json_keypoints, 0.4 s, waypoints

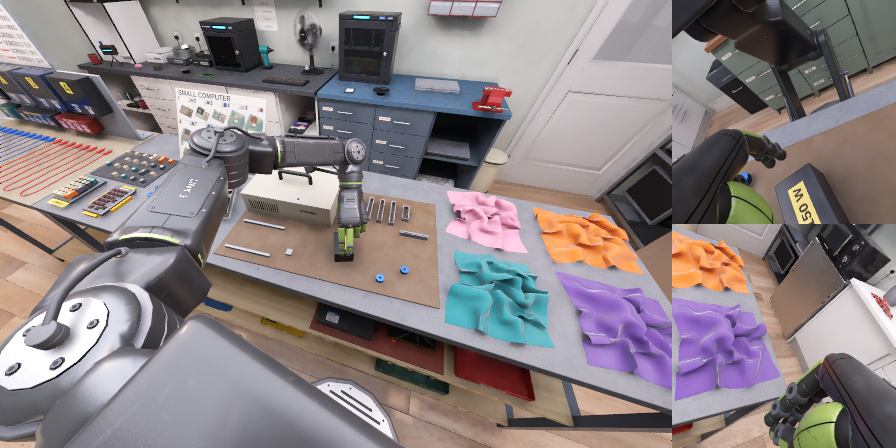R 348 -470 219, 0 0 -100, 82 -57 0, 0, tips 14 43 123, 24 50 125, 6 51 126, -10 41 60, -21 40 55. L 455 203 78, -1 0 -100, 87 49 0, 96, tips 15 9 124, 23 -102 125, 6 -102 125, -10 -41 66, -22 -39 59. Base. Head 28 48. Camera 92 36 571, 59 32 -74, 47 -88 0
{"right": {"points": [348.1, -470.5, 338.6, 339.9, -464.7, 218.6, 356.4, -476.0, 218.6], "thumb": [14.5, 43.0, 123.4], "index": [24.2, 49.8, 125.4], "middle": [5.5, 51.1, 125.6], "ring": [-9.9, 41.3, 60.3], "little": [-21.1, 40.4, 54.6]}, "left": {"points": [455.2, 203.2, 198.2, 505.0, 232.0, 78.0, 404.2, 174.7, 78.4], "thumb": [14.5, 9.0, 124.0], "index": [23.4, -102.1, 125.0], "middle": [6.0, -102.3, 125.0], "ring": [-10.3, -40.5, 65.9], "little": [-21.7, -38.5, 59.1]}, "base": [0.0, 0.0, 0.000], "head": [0.490, 0.837]}

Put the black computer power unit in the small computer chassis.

{"right": {"points": [348.2, -470.7, 338.4, 340.0, -464.7, 218.4, 356.5, -476.1, 218.4], "thumb": [16.3, 45.7, 122.5], "index": [24.0, 49.1, 125.3], "middle": [5.5, 48.6, 124.5], "ring": [-10.0, 41.6, 60.1], "little": [-21.0, 40.8, 54.1]}, "left": {"points": [452.6, 204.4, 164.3, 503.2, 233.3, 44.5, 403.4, 175.2, 44.0], "thumb": [14.6, 9.0, 124.0], "index": [23.4, -101.9, 125.1], "middle": [6.0, -102.1, 125.0], "ring": [-10.3, -40.5, 66.0], "little": [-21.4, -38.6, 59.2]}, "base": [0.1, 0.0, 0.000]}
